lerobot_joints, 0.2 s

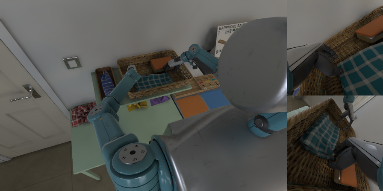R joints 57 21 -47 41 85 -62 -79, 593 -195 384, 17 0 -99, 26 97 5, 30, tips 15 24 124, 21 69 126, 4 69 125. L joints 51 15 -65 66 17 -44 64, 615 58 387, 20 -24 -95, -98 -1 -20, 43, tips 15 -17 125, 22 -76 126, 4 -76 126. Torso joints 606. Base. Camera -12 260 1095, 53 -24 -81, -33 -94 6
{"right_j1.pos": 56.8, "right_j2.pos": 21.0, "right_j3.pos": -47.3, "right_j4.pos": 41.3, "right_j5.pos": 84.9, "right_j6.pos": -61.7, "right_j7.pos": -78.8, "right_grip.pos": 31, "right_thumb_x.pos": 14.9, "right_thumb_y.pos": 24.4, "right_thumb_z.pos": 124.4, "right_index_x.pos": 20.8, "right_index_y.pos": 69.3, "right_index_z.pos": 125.8, "right_middle_x.pos": 3.7, "right_middle_y.pos": 69.1, "right_middle_z.pos": 125.3, "left_j1.pos": 51.5, "left_j2.pos": 15.2, "left_j3.pos": -65.3, "left_j4.pos": 66.0, "left_j5.pos": 17.5, "left_j6.pos": -44.0, "left_j7.pos": 64.1, "left_grip.pos": 45, "left_thumb_x.pos": 15.0, "left_thumb_y.pos": -17.5, "left_thumb_z.pos": 124.6, "left_index_x.pos": 21.6, "left_index_y.pos": -75.8, "left_index_z.pos": 125.7, "left_middle_x.pos": 3.8, "left_middle_y.pos": -75.8, "left_middle_z.pos": 125.6, "t1.pos": 606.0, "forward.pos": 0.0, "left.pos": 0.0, "turn_left.pos": 0.0}

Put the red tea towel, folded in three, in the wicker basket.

{"right_j1.pos": 56.7, "right_j2.pos": 21.0, "right_j3.pos": -47.3, "right_j4.pos": 41.2, "right_j5.pos": 84.9, "right_j6.pos": -61.7, "right_j7.pos": -78.9, "right_grip.pos": 31, "right_thumb_x.pos": 15.1, "right_thumb_y.pos": 24.9, "right_thumb_z.pos": 124.4, "right_index_x.pos": 20.7, "right_index_y.pos": 69.4, "right_index_z.pos": 125.8, "right_middle_x.pos": 3.7, "right_middle_y.pos": 69.2, "right_middle_z.pos": 125.2, "left_j1.pos": 52.7, "left_j2.pos": 17.1, "left_j3.pos": -64.5, "left_j4.pos": 70.1, "left_j5.pos": 19.4, "left_j6.pos": -47.3, "left_j7.pos": 63.1, "left_grip.pos": 46, "left_thumb_x.pos": 15.2, "left_thumb_y.pos": -17.1, "left_thumb_z.pos": 124.6, "left_index_x.pos": 21.6, "left_index_y.pos": -75.9, "left_index_z.pos": 125.7, "left_middle_x.pos": 3.8, "left_middle_y.pos": -76.0, "left_middle_z.pos": 125.6, "t1.pos": 606.0, "forward.pos": -0.1, "left.pos": 0.2, "turn_left.pos": 0.0}
